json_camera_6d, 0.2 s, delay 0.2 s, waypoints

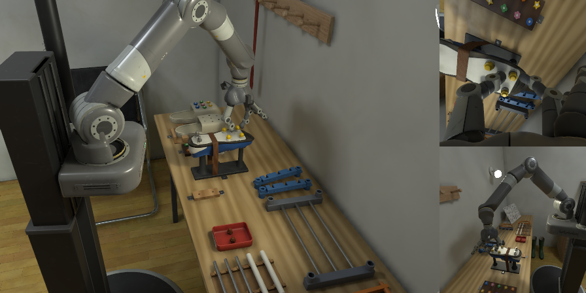R 71 -86 1511, -2 84 54, 81 -31 50, 27, tips 0 -26 176, 30 124 157, 0 24 178, -30 123 159. Base. Camera 937, 2 -84 -54
{"arm": {"position": [0.071, -0.086, 1.511], "rotation": [-0.587, -0.444, 0.677, 0.809, -0.306, 0.502], "gripper": 0.027, "thumb": [0.000, -0.026, 0.176], "index": [0.030, 0.124, 0.157], "middle": [0.000, 0.024, 0.178], "ring": [-0.030, 0.123, 0.159]}, "base": [0.000, 0.000, 0.000]}

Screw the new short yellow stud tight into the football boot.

{"arm": {"position": [0.070, -0.086, 1.511], "rotation": [-0.879, -0.269, 0.395, 0.477, -0.468, 0.744], "gripper": 0.027, "thumb": [0.000, -0.026, 0.176], "index": [0.030, 0.124, 0.157], "middle": [0.000, 0.024, 0.178], "ring": [-0.030, 0.125, 0.156]}, "base": [0.000, 0.000, 0.000]}
